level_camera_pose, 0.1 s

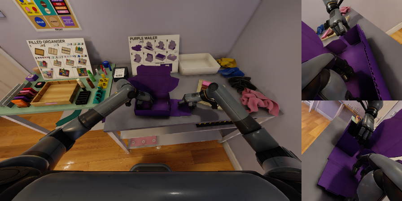R 238 587 395, -15 99 3, -97 -16 20, 30, tips 17 14 108, 27 77 109, 6 44 75, -13 40 66. L -36 572 392, 0 100 1, -97 0 -25, 47, tips 17 -14 124, 26 -77 125, 6 -78 124, -15 -79 121. Base. Head 0 53. Camera 591, 0 79 61, 100 0 0
R559647349485599503403484520030t500500500i500500500m500500500r500500500 L491643348500600501403500475047t500500500i500500500m500500500r500500500 B500500500 E500500

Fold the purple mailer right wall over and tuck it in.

R557647349484599503403483519028t501502500i500499500 L490646348499600500403499475045t501497499m500499500 B500500499
